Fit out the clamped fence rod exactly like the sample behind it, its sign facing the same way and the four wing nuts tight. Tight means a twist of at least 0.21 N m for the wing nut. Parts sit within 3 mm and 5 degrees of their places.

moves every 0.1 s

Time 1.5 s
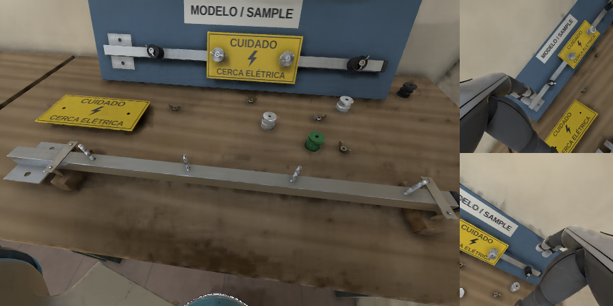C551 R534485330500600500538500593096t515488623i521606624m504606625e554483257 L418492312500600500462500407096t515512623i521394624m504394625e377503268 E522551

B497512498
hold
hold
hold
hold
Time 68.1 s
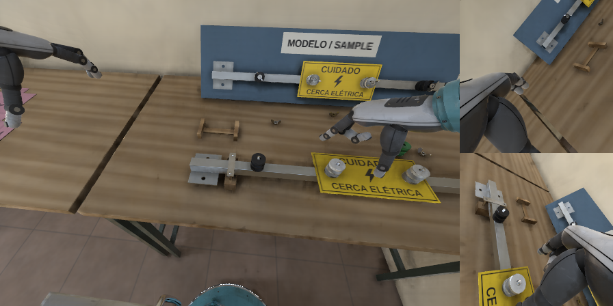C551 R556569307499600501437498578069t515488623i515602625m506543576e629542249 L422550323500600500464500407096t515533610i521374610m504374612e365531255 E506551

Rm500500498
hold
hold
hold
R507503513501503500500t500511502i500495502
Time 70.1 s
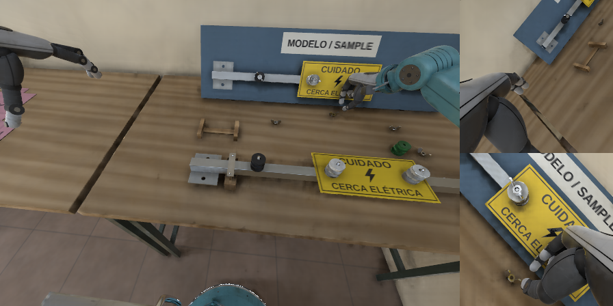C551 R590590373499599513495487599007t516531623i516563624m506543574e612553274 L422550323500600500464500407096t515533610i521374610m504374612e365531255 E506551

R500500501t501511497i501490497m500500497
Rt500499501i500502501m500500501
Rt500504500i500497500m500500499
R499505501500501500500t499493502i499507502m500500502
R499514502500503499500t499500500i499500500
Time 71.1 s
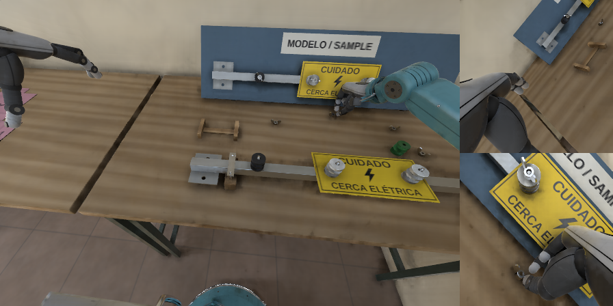C551 R590597375500599515498485599000t515536624i516560625m507542572e611556275 L422550323500600500464500407096t515533610i521374610m504374612e365531256 E506551

Rm499501503
Rm499501503
Rt500503500i500497500
Rt500506500i500494500
Rm500502502
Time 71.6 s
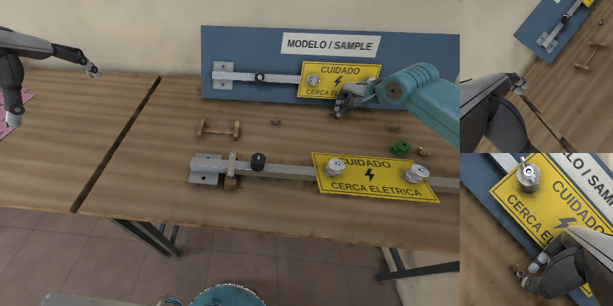C551 R590597375500599516498485599000t515535624i516558626m506542573e611557274 L422550323500600500464500407096t515533610i521374610m504374612e365531256 E506551

R500504502498500501500t500505500i501494500
Rt500504500i501494500
Rt500504500i501494500
Ri500496499
Rt500505498i501493497m500502501
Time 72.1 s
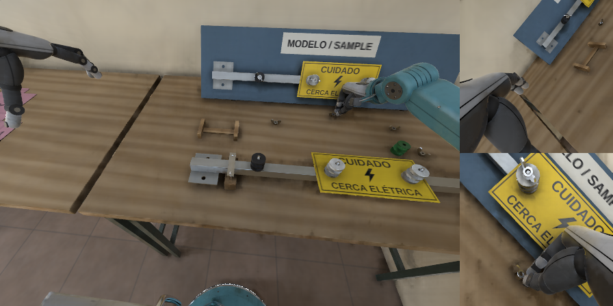C551 R590597375500599516499484599000t515538625i516552626m506542572e611557274 L422550323500600500464500407096t515533610i521374610m504374612e365531256 E506551

Rt501511496i502489496m500501499
Rt502516493i503487494m500500497
R500505501i502489495m500500497
Rt502516494m500500497
R500496499m500500497
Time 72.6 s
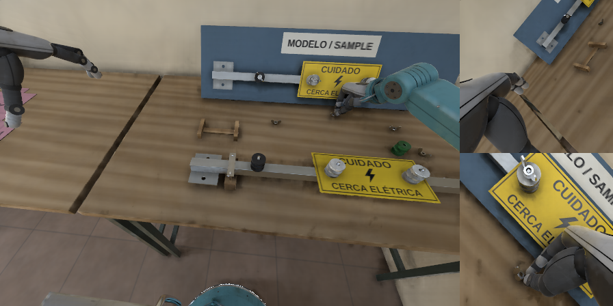C551 R590598375500599515499485599000t514540624i517552625m506542568e611557274 L422550323500600500464500407096t515533610i521374610m504374612e365531255 E506551

R500482497t503514495i502487494
R501463492i502487495m500501498
R502449484e513477491
R504450471500493500500
R507464457500480501500m500501498
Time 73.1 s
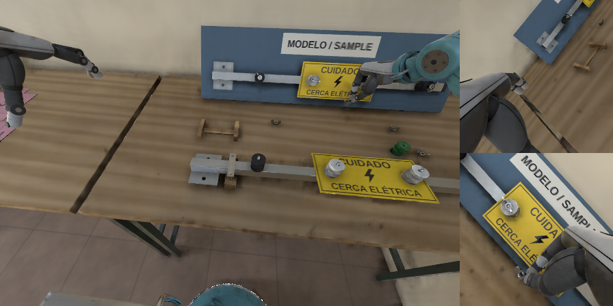C551 R591578366499599514491485599000t515540624i517552626m506543565e617549270 L422550324500600500464500407096t515533610i521374610m504374612e365531255 E506551

R510479445501470502500
R511487439501467502500
R511490436501467502500m500501499
R511491435500467502500
R511492435500468503500
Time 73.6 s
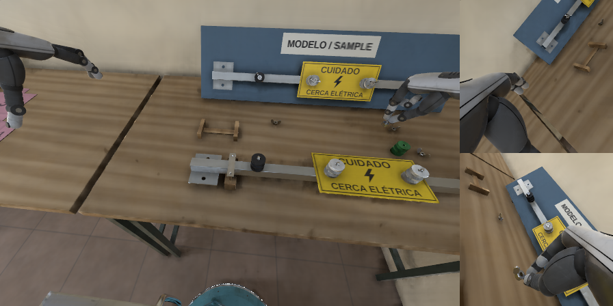C551 R596571334488598513440483578000t515540624i517552626m506544563e630546245 L422550323500600500464500407096t515533610i521374610m504374612e365531255 E506551

R511492436500468503500
R510494442500469503500
R507497452499472502500
R504504466499480502500
R501511480499490501500
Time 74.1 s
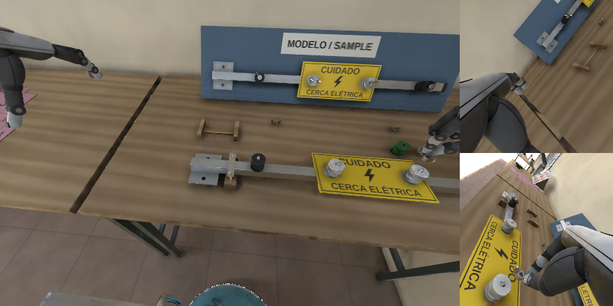C551 R599570309481598507413480544000t515540624i516552626m506544563e633541229 L422550323500600500464500407096t515533610i521374610m504374612e365531255 E506551

R500512490
hold
hold
hold
R500502499502500497500
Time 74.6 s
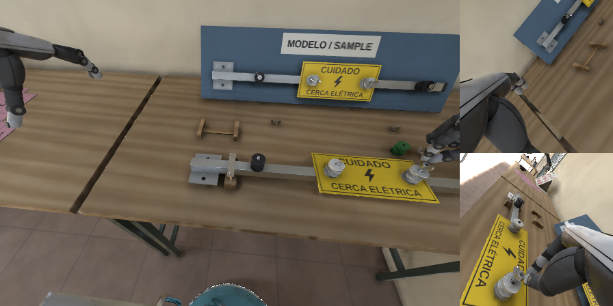C551 R599573307481598506412480543000t515540624i516552626m506544563e633540227 L422550323500600500464500407096t515533610i521374610m504374612e365531255 E506551

R501503497503500495500
R501503497503500496500
R500502499t504514495m500501499
R500503500
R500503500
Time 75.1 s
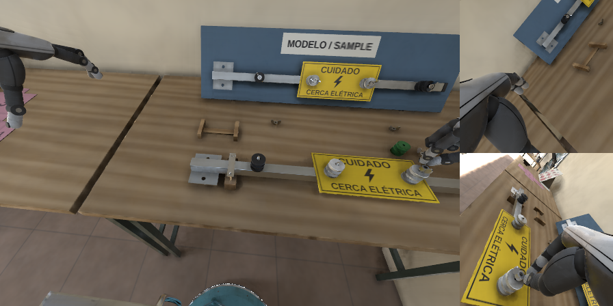C551 R600574307486599509411483543000t515540624i516552626m506545562e634539225 L422550323500600500464500407096t515533610i521374610m504374612e365531255 E506551

R500503500
R500503500500501500500
R500503500500508500500
R501503499499516500500
R501502499499520500500
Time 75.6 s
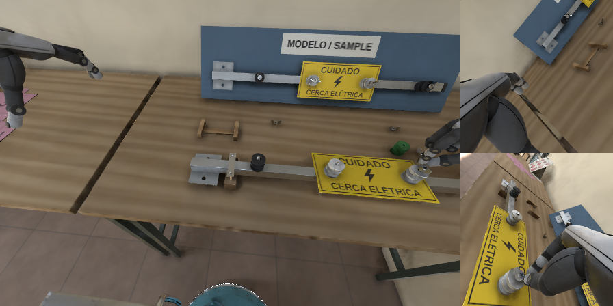C551 R600575307487599511419483555000t514540624i516552626m506545562e634536221 L422550324500600500464500407096t515533610i521374610m504374612e365531255 E506551

R502502499500521500500
R502502498500521500500e497487480
R502502498500521499500
R502502499500521500500
R501502498500519500500
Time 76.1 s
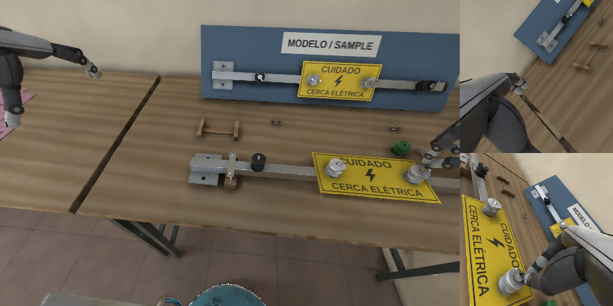C551 R601574306492599515444483581000t514540624i516552626m506545562e632528211 L422550323500600499464500407096t515533610i521374610m504374612e365531255 E506551

R501500499500512500500
R501498500500505500500
R501498500t506513495
hold
hold
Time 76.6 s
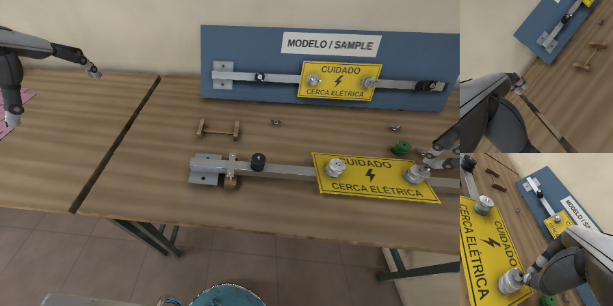C551 R601574306493599515450483585000t515540624i516552626m506545562e631526209 L422550323500600499464499407096t515533610i521374610m504374612e365531255 E506551

R500500500t502507498i501493498
R500501500t499500500i500500501
R501502498t500499500i500501500
R501503497t500499500i500501500
R501503496t501498500i500502500
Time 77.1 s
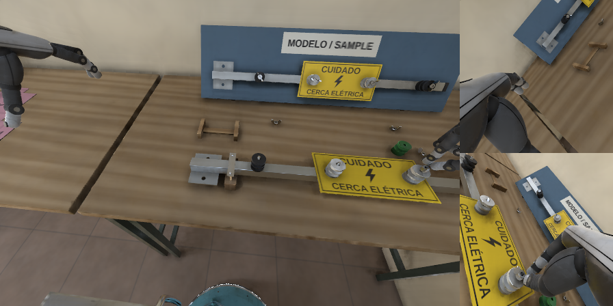C551 R601574305493599516450483585000t514539624i516554626m506545562e631526208 L422550323500600500464500407096t515533610i521374610m504374612e365531255 E506551

R502503495t500497500i499504500
R502503494t500491500i498514500m500499504
R502503494498500499500t500486500i498521497m500498507
R501503496491500496500t500482501i499528495m500499508
R501502498485499494500t500487500i500515497m500500504
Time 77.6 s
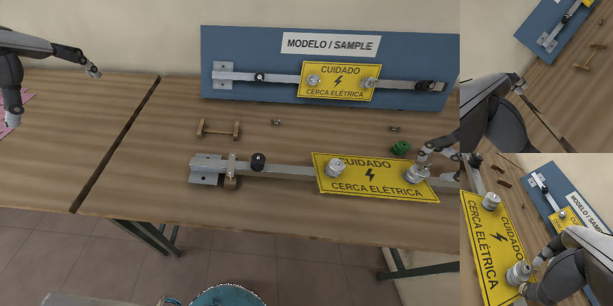C551 R602576303497600508450492586023t515523625i514579624m506544570e631525208 L422550323500600500464500407096t515533610i521374610m504374612e365531255 E506551

R510502497488495495500t500493500i500503501m500500505
R519500493495491498500i501494502m500500504
R517500486499488500500
R507500483500488500500
R494500485500488499500i500494500
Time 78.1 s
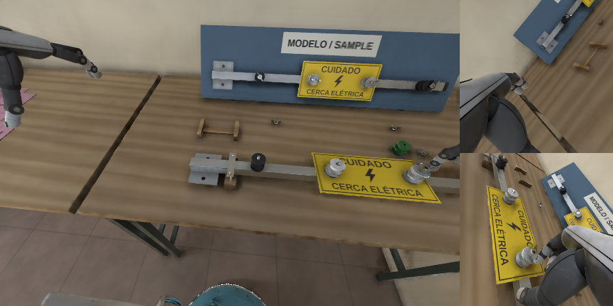C551 R608576297500600500436500576028t515518624i515579625m506544574e631526210 L422550323500600500464500407096t515533610i521374610m504374612e365531255 E506551

R484500490500488499500
R479501499499488500500i501495500
R479501508499487501500i502497500
R489502517500487500500
R502501522500488500500i501503500
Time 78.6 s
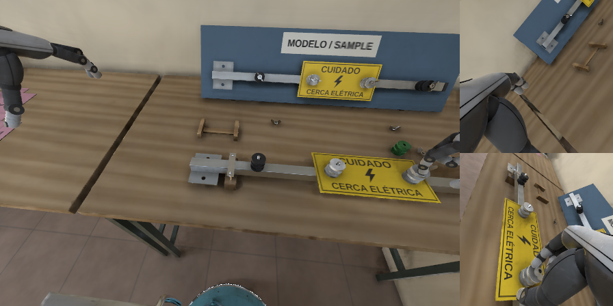C551 R601576300500600500420500560024t515518624i516570625m506544574e633531216 L422550323500600500464500407096t515533610i521374610m504374612e365531255 E506551

R515501520500488500500i500504500
R523500515500488500500i499504500
R525501505500489500500i498501500
R520501495500489499500
R508500487500489499500i499496500
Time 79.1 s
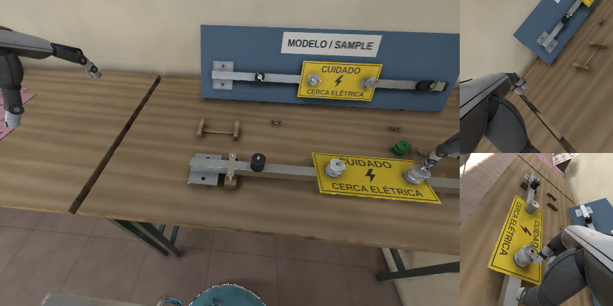C551 R610576302500600500409500542028t515518624i514579625m506544574e633539226 L422550323500600500464500407096t515533610i521374610m504374612e365531255 E506551

R495500484500488500500i500495500
R485500487500488500500i501495500
R479501493500488500500i502496500
R480501503499487500500
R486501515499487500500e497516530
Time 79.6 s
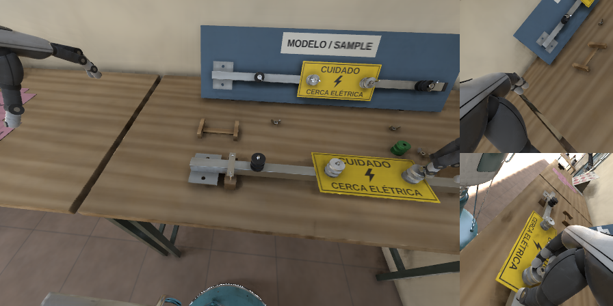C551 R603576300500600500402500521024t515518624i516570625m506544574e633540228 L422550323500600500464500407096t515533610i521374610m504374612e365531255 E506551

R498501524500488500500i500504500e494517537
R508501525500488500500
R517501520501489499500i499503500
R520501513500489499500i498499500
R517501499500489499500i498496500
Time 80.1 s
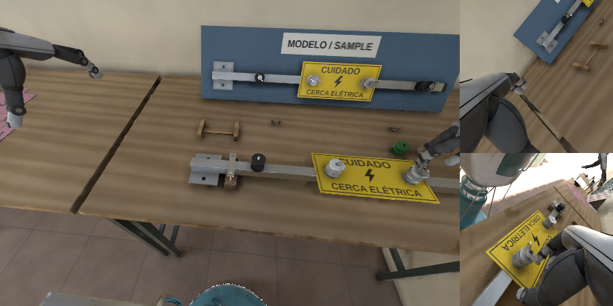C551 R609577308499600500400499499028t515518624i515580626m506544574e630548244 L422550323500600499464499407096t515533610i521374610m504374612e365531255 E506551

R509500488500489500500
R499500482500488500500i501494500
R489500482500488500500i501495500
R483500488499488499500i502496500
R480501499500488500500i501500500
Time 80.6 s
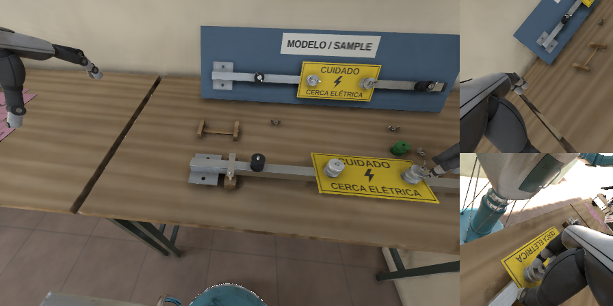C551 R606577302500600500402500479023t515518624i515570625m506544574e630547243 L422550324500600500464500407096t515533610i521374610m504374612e365531255 E506551

R483502514500487500500i501503500
R490501524500487500500i500504500e488502533
R500501527500488500500i499505500e487496535
R509500526501489500500e488488530
R515500515500489500500e493480518
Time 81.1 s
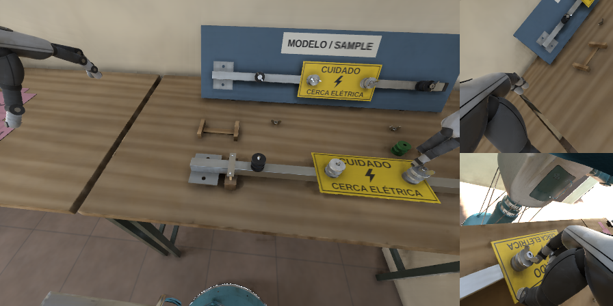C551 R605577312499600500410499457028t515518624i515579625m506544574e625547257 L422550323500600500464500407096t515533610i521374610m504374612e365531255 E506551

R516500501500489499500i499496500e499478506
R512500488501489499500i500495500e505483494
R504500481501488500500i501495500e508488486
R494501480500488500500i501495500e507494487
R487501484499488499500i502498500e503498493
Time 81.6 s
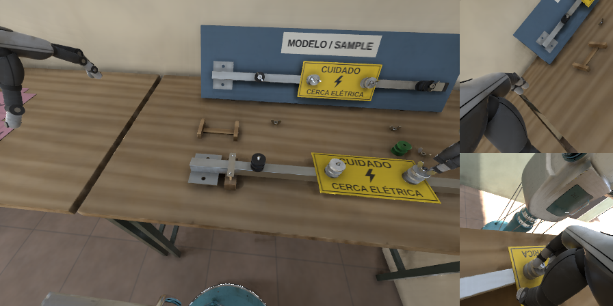C551 R607577305500600500420500440024t515518624i515570625m506544574e627539255 L422550323500600499464499407096t515533610i521374610m504374612e365531255 E506551

R482501496500487499500e497499506
R479501509500487500500i501504500e491495518
R484501520500488501500i500505500e487488525
R491501527500489501500i499505500e482482530
R501501525501489500500i498501500e482478528
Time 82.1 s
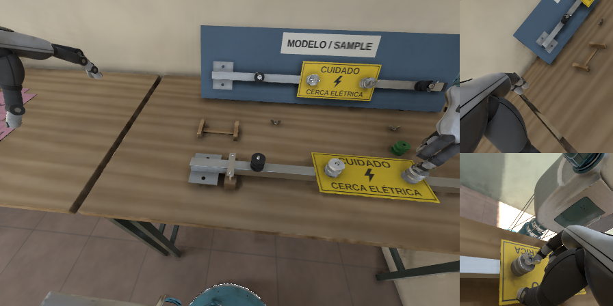C551 R601577312499600499436498423028t515518624i516580625m506544574e622535264 L422550323500600500464500407096t515533610i521374610m504374612e365531255 E506551

R509501518501488499500i498497500e485478518
R515501503501489499500i499494500e494483506
R516500493501489499500i500492500e501486496
R511499495i501491500e500488498
R506497500500497499500i502493500e497493502
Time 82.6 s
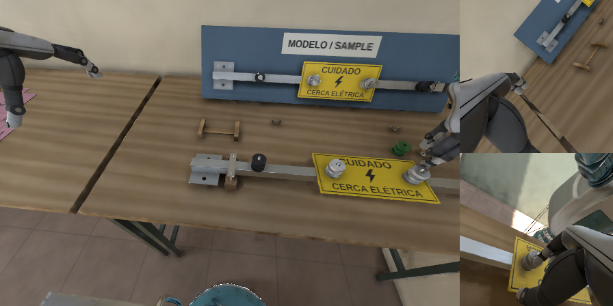C551 R606577314500600500449500414026t515518624i514574625m506544574e618526268 L422550323500600500464500407096t515533610i521374610m504374612e365531255 E506551

Re497496504
R500500501500499500500
Ri500502500
Ri500503500
R500500500
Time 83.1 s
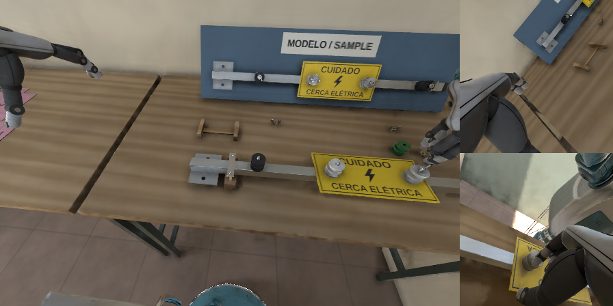C551 R606576314500600500450500414025t515518624i515573625m506544574e617525268 L422550323500600500464500407096t515533610i521374610m504374612e365531255 E506551

R499496499t501505500i500494500
R498489496t501511500i500489500e501492497
R493487489500498500500t500512500e504487491
R486491480500494500500t500506500i500494500
R483497477500491500500t500504500
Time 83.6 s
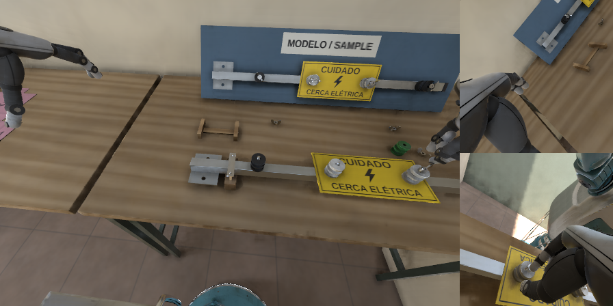C551 R602572308500600500455500411009t515529624i515563626m506544574e619521265 L422550323500600500464500407096t515533610i521374610m504374612e365531255 E506551

R487502482500489500500t500501499i500498499
R492508489500492501500t500506498i501493498m500500499
R497513496499496501500t500499500i500499500m500500501
R500512499499507500500t500504499i500496499m500500499
R500506500500521500500t501508498i501493498m500500497
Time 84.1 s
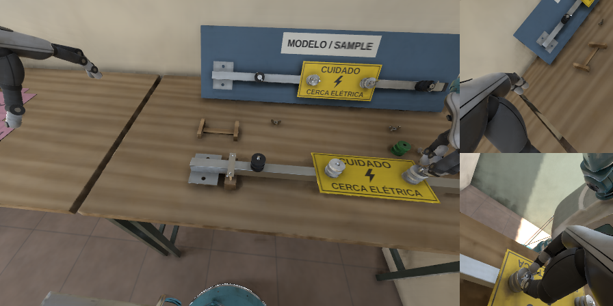C551 R599576304500600500456500410003t515533623i516559624m506544574e622523261 L422550323500600499464499407096t515533610i521374610m504374612e365531255 E506551

R500501500500531500500t501511498i502490497e509502486
R500500500500535500500t501504500i501495499m500500497
R500501501500536500500t502504499m500500497
R500501501500536500500t503503499m500500497
R501501501500536500500i500497499m500500497
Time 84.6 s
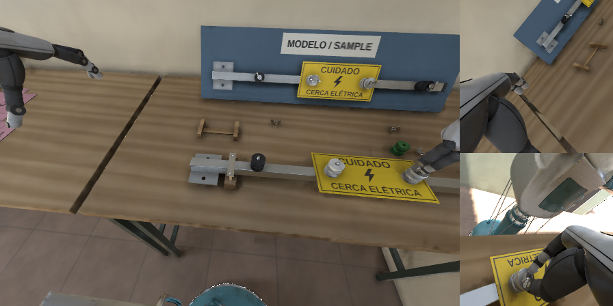C551 R599577304501600499412500453002t512534623i517557625m506544568e627525252 L422550323500600500464500407096t515533610i521374610m504374612e365531255 E506551

R500501501501536501500t503502500i499498500m500500497e511505470 Le500501500
R500501501501536501500t503501500i499499500m500500499
R500501501501536500500t504500500i499500500m500500501
R501501502500533500500m500500503
R501501502500530500500m500500503
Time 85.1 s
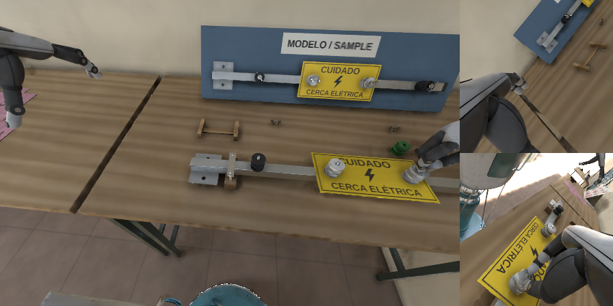C551 R599577304500600499401500513003t510533623i517557625m507544569e632530236 L422550323500600500464500407096t515533610i521374610m504374612e365531255 E506551

R501500502501527500500t506500501i499503501m500500503
R501500502501526500500
R502501502501526500500m500500502
R502501502501526499500
R502501502501526499500
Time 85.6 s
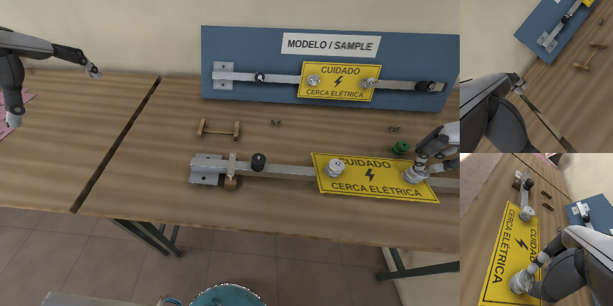C551 R599576304500600499417500556003t507532623i518557625m507544572e634535225 L422550323500600500464500407096t515533610i521374610m504374612e365531255 E506551

R502501503501526500500i498504500m500500501
R502501503501521500500t509500501
hold
R503500502501504499500
hold
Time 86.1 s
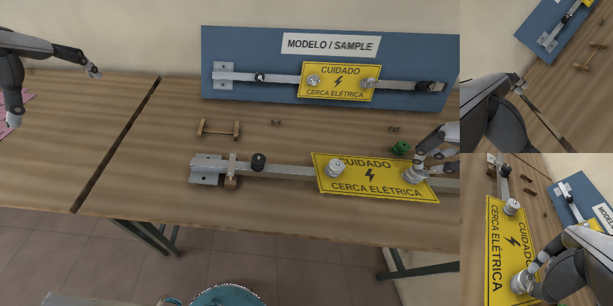C551 R598577304499600499431500573004t505532623i518558624m507544572e634538220 L422550323500600500464500407096t515533610i521374610m504374612e365531255 E506551

hold
E498500
E481500
E455500
E431500
E426500
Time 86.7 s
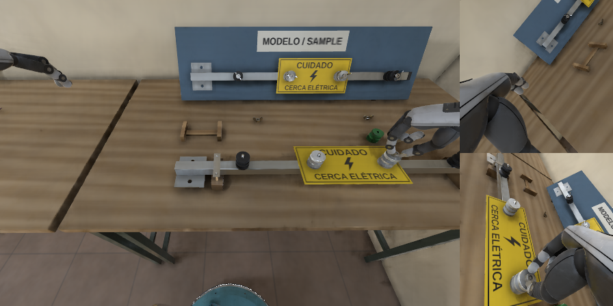C551 R587577318499600499421500561003t505532623i518558624m507544572e634538240 L409550311500600500478500402096t515533610i521374610m504374612e363531235 E497551

E443500
hold
hold
hold
hold
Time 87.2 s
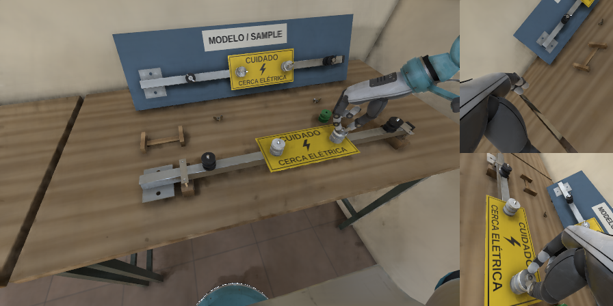C551 R568577334499600499411500545003t505532623i518558624m507544572e630538267 L396550292500600500498500400096t515533610i521374610m504374612e366531208 E486551

hold
hold
R502499504501494499500i499503501
R502497504501487499500i498504501m500500501
R505489508501490500500t510498501i499505501
R508481512501499500500t508496501i498506501m500500502
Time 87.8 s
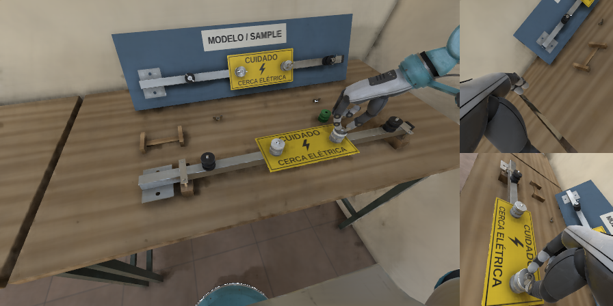C551 R569576334500600497406501533004t508532624i518560625m507544573e629537270 L396550292500600500498500400096t515533610i521374610m504374612e366531208 E486551

R510482517503514500500i497505500
R512490521503527499500t503497500i496502499
R512502518501533499500t501499500
R512505516501534499500
R514506518501534500500
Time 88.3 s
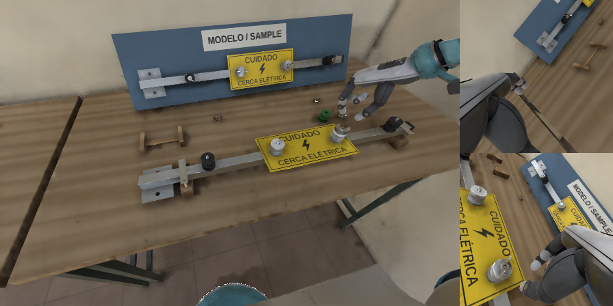C551 R574572342500600500428500570011t515528624i515565625m507544574e630537267 L396550292500600500498500400096t515533610i521374610m504374612e366531208 E486551

R515508520501534500500
R515510520501534500500
R515509520501534500500
R515509520501534500500
R515509520500533500500
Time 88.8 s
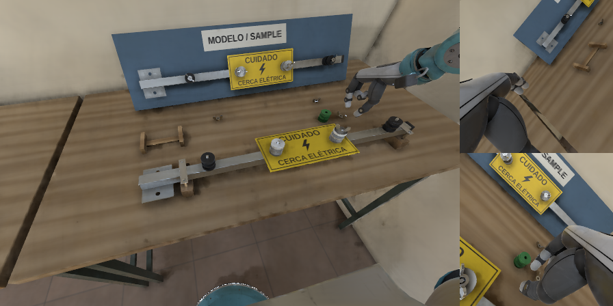C551 R582577353500600501482499598011t515528624i515565625m507544574e629537269 L396550292500600500498500400096t515533610i521374610m504374612e366531208 E486551

R515510520500533500500e493490519
R515510521501534499500e490486521 Le500499499
R515509520501534499500e489486524
R515509520500534500500e486488527
R513509518500534500500e484488528
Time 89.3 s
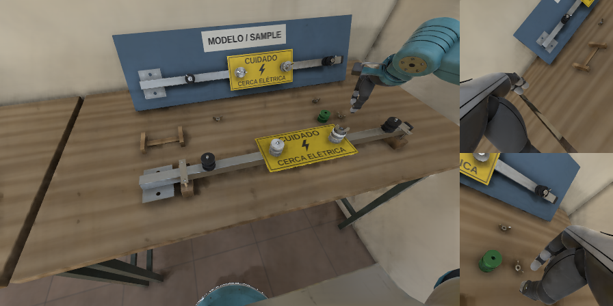C551 R590582364500600501541500591011t515528624i515565625m507544574e623531281 L396551292500600500498500400096t515533610i521374610m504374612e366531208 E486551

R512509516500533499500e482488528
R510508514500529499500e481490526
R509509512500523500500e483494521
R507512510500513500500
R506513507
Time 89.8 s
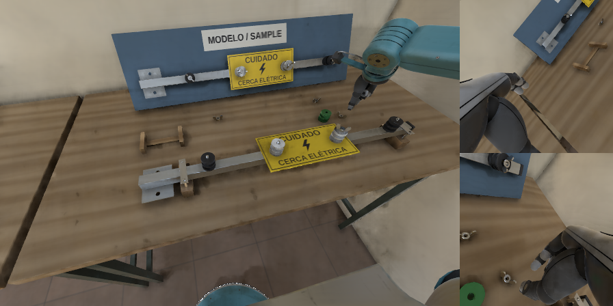C551 R595587370500600500577500564011t515528624i515565625m507544574e615527292 L396550292500600499498499400096t515533610i521374610m504374612e366531208 E486551

R503509504
hold
hold
hold
R498508499500502500500t500501500i500499500
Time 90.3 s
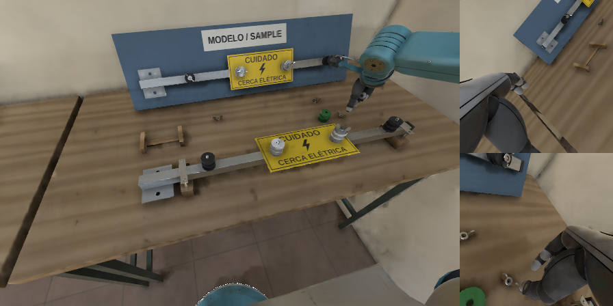C551 R596589371500600501577499564011t515528624i515565625m507544574e614528293 L396550292500600500498500400096t515533610i521374610m504374612e365531208 E486551

R497515498500504500500t500505499i500497500m500500499
R497517499t500502500i500499500m499500500
R498515499t500502500i500499500
R499514499t500507498i501494498m500500498
R500512500t500501500i500499500m501500500
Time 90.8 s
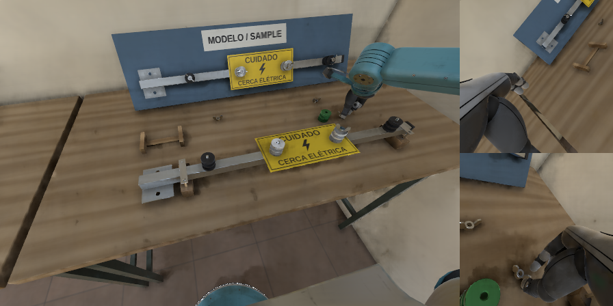C551 R595598371500600500579499561003t515534623i516561624m506544573e613530295 L396550292500600500498500400096t515533610i521374610m504374612e365531208 E486551

R500507500t500505499i500496499m500500499
R500502500t501507498i501493498m500500497
Rt500497501i500501501m500500501
Rt500499501i500502501m500500501
Rt499493502i499505502
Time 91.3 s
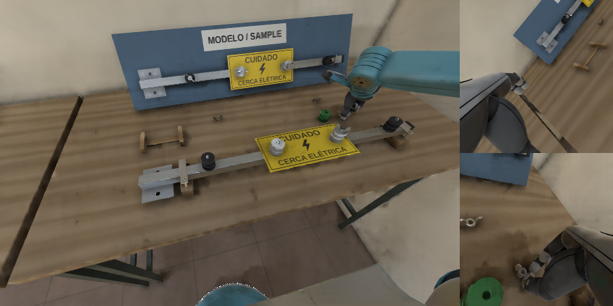C551 R595599371500600500579499561002t515535624i516560625m506544573e613530295 L396550292500600500498500400096t515533610i521374610m504374612e365531208 E486551

Rt500503501i500498501m500500501
hold
Rt500506500i500495500
Rt500506500i501494500
Rt500505500i501494500
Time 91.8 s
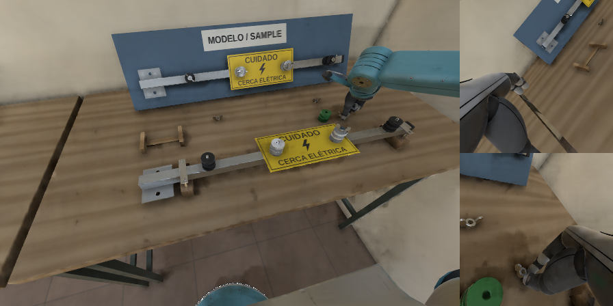C551 R595599371500600500579499561000t515539625i516556626m507544574e613530295 L396550292500600500498500400096t515533610i521374610m504374612e365531208 E486551

Rt500504500i501494500
Rt500504498i500496498
Rt501510496i501491496m500500498
Rt501516494i502487494m500500497
Rt502517493m500500497
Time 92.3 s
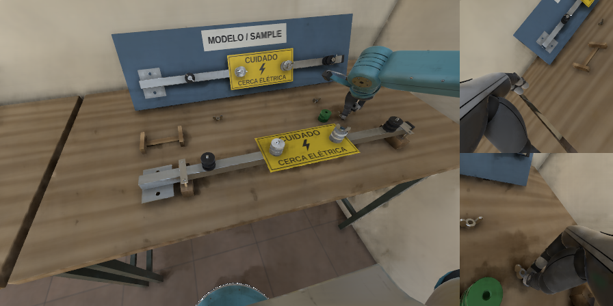C551 R595599371500600500579499561000t515540625i516553626m507544572e613530295 L396550292500600500498500400096t515533610i521374610m504374612e366531208 E486551

Rm500500497
R500498500t502514494m500500497
R501487498t502512495i503486494m500500497
R504474493501499500500
R513465480502491499500m500500497
